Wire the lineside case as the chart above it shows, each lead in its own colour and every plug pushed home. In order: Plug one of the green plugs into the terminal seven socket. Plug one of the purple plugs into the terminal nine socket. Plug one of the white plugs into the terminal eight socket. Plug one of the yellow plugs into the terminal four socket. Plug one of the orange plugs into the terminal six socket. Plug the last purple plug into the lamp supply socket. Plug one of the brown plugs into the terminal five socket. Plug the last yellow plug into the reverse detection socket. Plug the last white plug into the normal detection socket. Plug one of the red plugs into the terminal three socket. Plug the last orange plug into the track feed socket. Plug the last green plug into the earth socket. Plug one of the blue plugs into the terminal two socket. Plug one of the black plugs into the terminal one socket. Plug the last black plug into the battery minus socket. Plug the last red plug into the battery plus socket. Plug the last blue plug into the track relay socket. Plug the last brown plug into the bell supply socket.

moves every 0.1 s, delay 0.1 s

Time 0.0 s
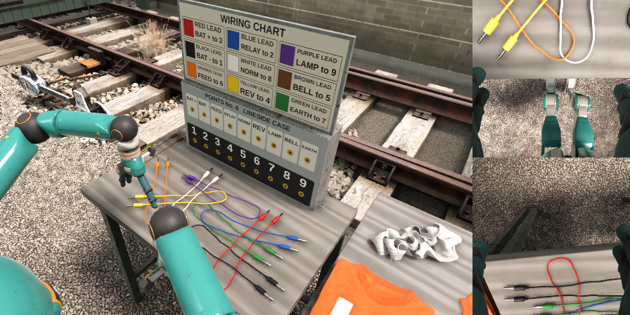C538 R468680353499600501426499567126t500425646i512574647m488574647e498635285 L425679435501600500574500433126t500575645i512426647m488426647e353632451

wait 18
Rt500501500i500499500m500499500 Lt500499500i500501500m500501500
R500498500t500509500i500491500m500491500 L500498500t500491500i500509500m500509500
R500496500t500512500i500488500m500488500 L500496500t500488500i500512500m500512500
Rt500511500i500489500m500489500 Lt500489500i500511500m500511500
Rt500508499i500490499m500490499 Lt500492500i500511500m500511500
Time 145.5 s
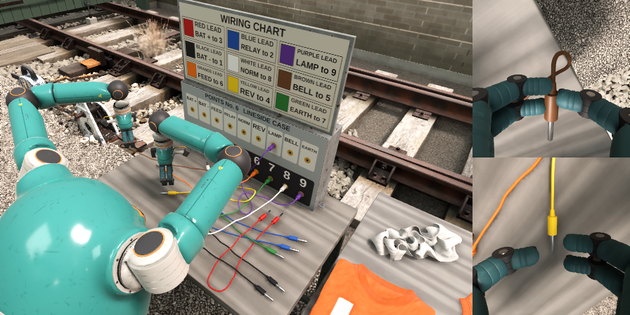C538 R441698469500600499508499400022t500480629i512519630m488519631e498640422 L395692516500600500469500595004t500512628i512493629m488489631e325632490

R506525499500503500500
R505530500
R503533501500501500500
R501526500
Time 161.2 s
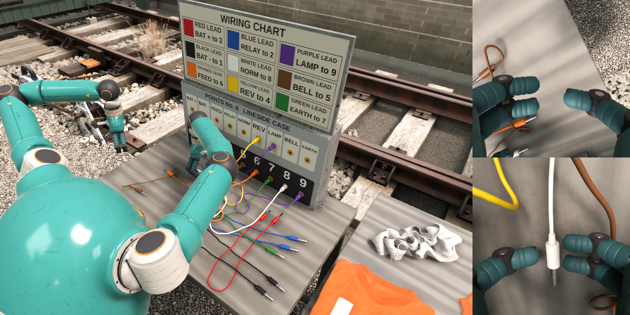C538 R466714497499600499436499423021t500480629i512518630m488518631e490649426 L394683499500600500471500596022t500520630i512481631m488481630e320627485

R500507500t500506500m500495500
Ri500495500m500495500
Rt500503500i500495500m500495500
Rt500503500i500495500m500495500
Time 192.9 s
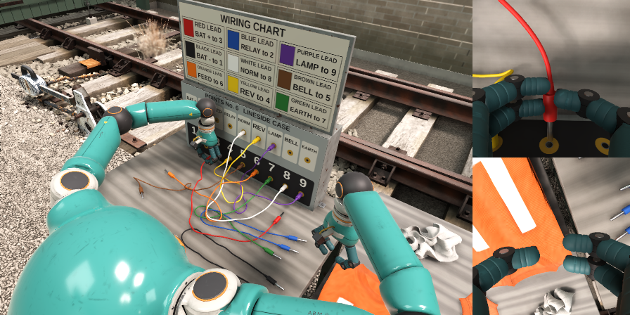C538 R561677375500600500447500585021t500481630i512518631m488519630e564624300 L474702504497600497424500565004t500511628i512491630m488488630e405644480

L507501509505500496500
L508499510505500496500
L509498512506500495500
L512499514506500495500
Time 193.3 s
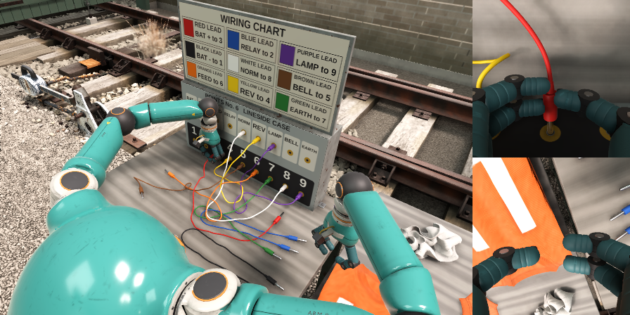C538 R561677375500600500446500584021t500481630i512518631m488519630e564624300 L476703508502600503424499565004t500511628i512491629m488488630e405644480

L512500515505500496500
L511501514
L509501511
hold
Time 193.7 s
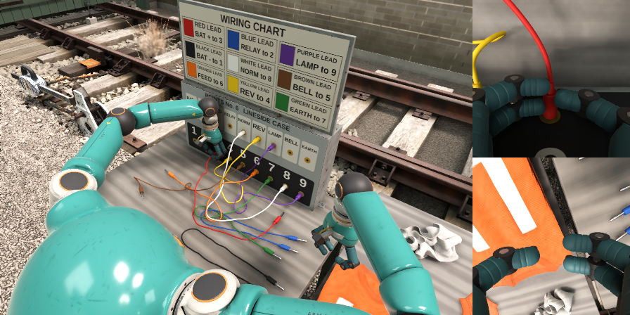C538 R561677375500600500446500584021t500481630i512518631m488519630e564624300 L479702511506600508424499565004t500511629i512491629m488488630e406644479

L505501506
L503501503
L501501501500500500500
L500501499
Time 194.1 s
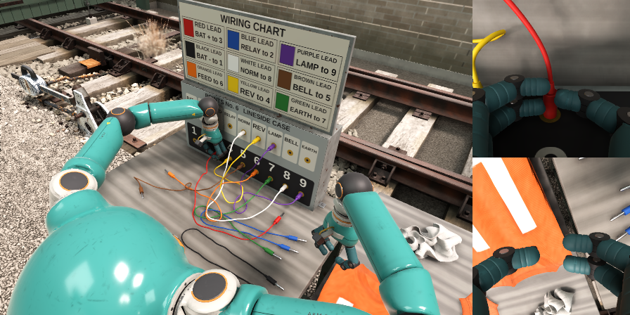C538 R561677375500600500447500584021t500481630i512518631m488519630e564624300 L479702511506599508424499565004t500511629i512491629m488488630e406644480

L500501499499500500500
hold
hold
R499500501500503500500 Lt500479483i500518490m500519488
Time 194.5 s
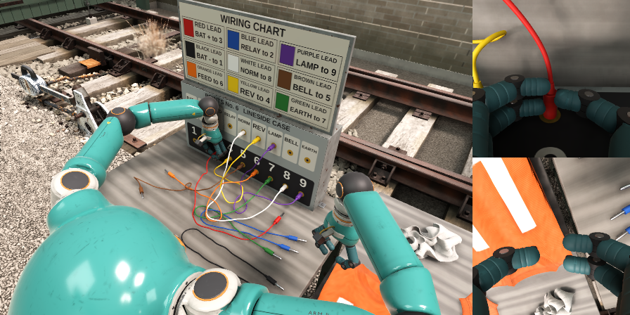C538 R561677375500600500447500585021t500481630i512518631m488519630e564624300 L479702511506600507424500565004t500511629i512491629m488488630e406644480

R498501501500505500500 L500500499t500490492i500507496m500509494
R498501502500506500500 L500497498t500503500i500495501m500498499
R498501502500507500500 L498494497500501500500t500509501i500490501m500493500
R497501503500507500500 L493488494500504500500t500509502i500489502m500492501
